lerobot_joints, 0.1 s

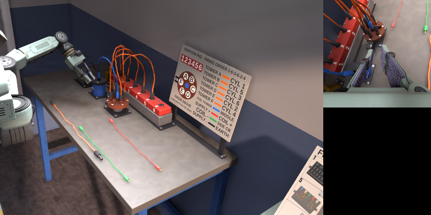R joints -90 104 93 61 32 87 103, 660 416 153, 43 -57 -70, -90 -35 -26, 20. Torso joints 611. Base. Camera 126 -1114 909, 47 73 -50, 86 -51 7
{"j1.pos": -90.4, "j2.pos": 103.7, "j3.pos": 93.1, "j4.pos": 61.0, "j5.pos": 31.7, "j6.pos": 87.3, "j7.pos": 103.3, "grip.pos": 16, "t1.pos": 610.7, "forward.pos": 0.0, "left.pos": 0.0, "turn_left.pos": 0.0}

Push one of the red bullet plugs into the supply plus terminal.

{"j1.pos": -87.4, "j2.pos": 109.8, "j3.pos": 95.6, "j4.pos": 69.6, "j5.pos": 36.9, "j6.pos": 88.8, "j7.pos": 99.3, "grip.pos": 16, "t1.pos": 610.6, "forward.pos": 0.0, "left.pos": -0.1, "turn_left.pos": 0.0}
